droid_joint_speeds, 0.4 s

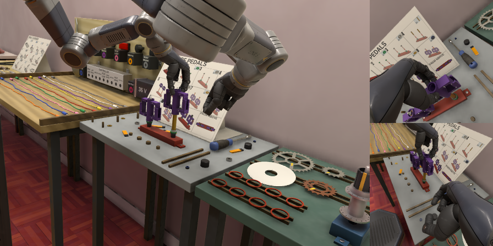R joints 93 68 -104 95 112 -65 -39, 355 -280 178, -31 36 -88, 76 65 0, 11, tips 18 29 106, 18 65 108, 7 43 74, -10 40 66, -21 39 60. L joints -2 41 -63 92 3 -92 62, 460 -75 185, 1 -1 -100, -100 7 -1, 18, tips 14 -30 124, 23 -63 125, 6 -63 125, -10 -43 55, -22 -42 51. Torso joints 690. Base. Camera -260 -757 390, 72 63 -30, 68 -73 9

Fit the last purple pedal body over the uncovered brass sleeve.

[0.00, 0.00, 0.00, 0.00, 0.00, 0.00, 0.00, 0.89, 0.000, 0.000, 0.000, 0.000, 0.000, 0.000, 0.000, 0.000, 0.000, 0.000, 0.000, 0.000, 0.000, 0.000, 0.000, 0.05, -0.19, -0.09, -0.17, -0.16, 0.28, 0.04, 0.97, 0.000, 0.000, 0.000, 0.000, 0.000, 0.000, 0.000, 0.000, 0.000, 0.000, 0.000, 0.000, 0.000, 0.000, 0.000, 0.000, 0.000, 0.000, 0.000]
